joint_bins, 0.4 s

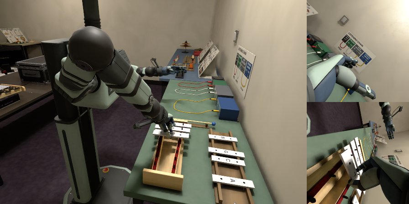R joints 137 38 20 135 -2 8 -115, 412 -107 86, 45 1 -90, 0 100 1, 15, tips 13 21 105, 13 60 105, 6 37 55, -9 35 49. L joints 117 129 44 142 -14 5 -27, 402 329 249, 68 -72 15, -72 -69 -4, 81, tips 13 10 103, 18 -89 104, 3 -89 105, -11 -90 102. Torso joints 655. Base. Camera 458 -742 528, -17 89 -43, 98 20 2

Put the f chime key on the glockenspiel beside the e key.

122 129 127 126 125 128 123 0 128 128 128 128 128 128 128 128 128 128 128 128 128 128 128 128 128 128 128 255 128 128 128 128 128 128 128 128 128 128 128 128 128 128 128 128
